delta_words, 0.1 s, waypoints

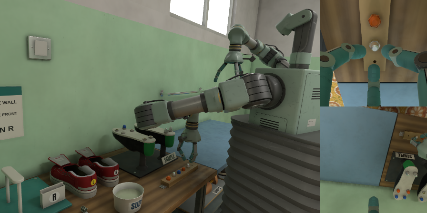R 373 40 1130, 0 100 0, -86 0 -51, 142, tips 0 -82 147, 71 41 147, -71 41 147. L 165 414 979, 0 100 -1, -99 0 15, 25, tips 0 21 147, 17 -10 146, -18 -10 147. Base. Camera 483, 1 17 99, 100 -6 0

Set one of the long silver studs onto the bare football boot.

R right 0 tipaway 0 L down 6 tipaway 0 open 1t500500500i500500500m500501500 B500500500
